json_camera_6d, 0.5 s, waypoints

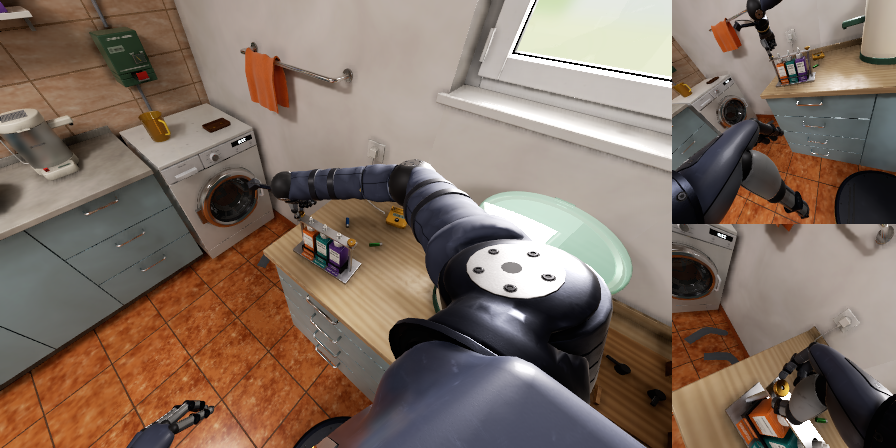R -119 -38 859, 0 68 73, 22 -71 67, 17, tips 12 24 124, 17 67 126, 7 45 69, -10 42 62, -22 41 56. L -262 416 476, 33 59 74, -7 80 -60, 96, tips 15 12 123, 21 -106 124, 4 -106 125, -13 -107 122, -28 -104 102. Base. Head -44 47. Camera 777, 0 -68 -73
{"right": {"position": [-0.119, -0.038, 0.859], "rotation": [-0.977, -0.160, 0.144, 0.215, -0.713, 0.668], "gripper": 0.017, "thumb": [0.012, 0.024, 0.124], "index": [0.017, 0.067, 0.126], "middle": [0.007, 0.045, 0.069], "ring": [-0.010, 0.042, 0.062], "little": [-0.022, 0.041, 0.056]}, "left": {"position": [-0.262, 0.416, 0.476], "rotation": [0.941, -0.143, -0.305, -0.073, 0.796, -0.601], "gripper": 0.096, "thumb": [0.015, 0.012, 0.123], "index": [0.021, -0.106, 0.124], "middle": [0.004, -0.106, 0.125], "ring": [-0.013, -0.107, 0.122], "little": [-0.028, -0.104, 0.102]}, "base": [0.000, 0.000, 0.000], "head": [-0.766, 0.821]}

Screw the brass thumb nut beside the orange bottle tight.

{"right": {"position": [-0.119, -0.038, 0.859], "rotation": [-0.976, -0.162, 0.143, 0.216, -0.718, 0.661], "gripper": 0.000, "thumb": [0.004, 0.039, 0.124], "index": [0.026, 0.051, 0.124], "middle": [0.007, 0.045, 0.068], "ring": [-0.010, 0.042, 0.062], "little": [-0.021, 0.041, 0.055]}, "left": {"position": [-0.262, 0.417, 0.475], "rotation": [0.942, -0.143, -0.305, -0.074, 0.796, -0.601], "gripper": 0.096, "thumb": [0.015, 0.012, 0.123], "index": [0.021, -0.106, 0.124], "middle": [0.004, -0.106, 0.125], "ring": [-0.013, -0.107, 0.122], "little": [-0.028, -0.104, 0.102]}, "base": [0.000, 0.000, 0.001], "head": [-0.766, 0.821]}
